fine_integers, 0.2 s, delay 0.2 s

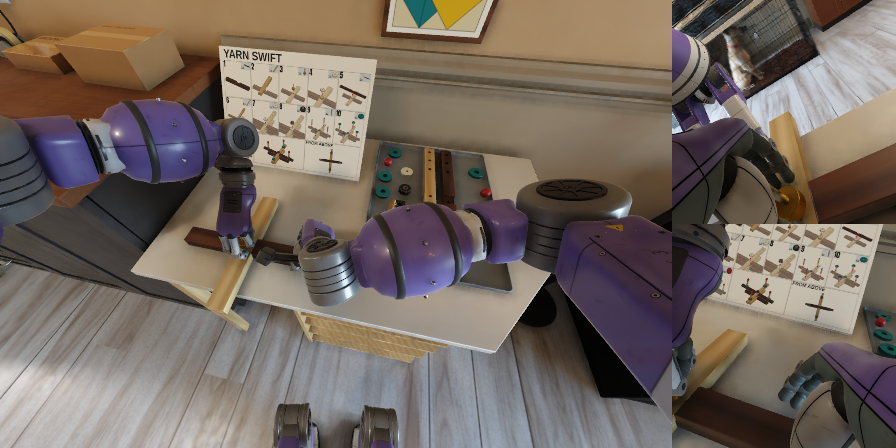R 436 92 42, 8 42 -91, 98 -18 0, 56, tips 15 12 124, 21 82 126, 4 83 126, -12 83 122. L 459 221 42, 0 1 -100, 100 -1 0, 37, tips 16 -20 124, 24 -72 125, 6 -73 125, -10 -40 66. Base. Head 2 54. Camera 186 2 499, 58 2 -81, 3 -100 0
43597,9226,4225,-21640,-18110,-4847,5593,1499,1151,12430,2087,8218,12563,414,8271,12560,-1237,8293,12174,45909,22062,4169,-22264,-22120,-143,3718,1556,-2046,12411,2400,-7226,12516,605,-7303,12513,-979,-4042,6556,0,0,0,336,9490

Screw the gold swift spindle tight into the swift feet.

43559,9073,2350,-21660,-18102,-4819,3540,1499,2478,12429,2087,7011,12564,414,7046,12561,-1237,7086,12174,45942,22004,4140,-10879,-29493,18,3755,1528,-1969,12413,2401,-7219,12518,625,-7346,12512,-977,-4006,6481,8,-3,-3,338,9490
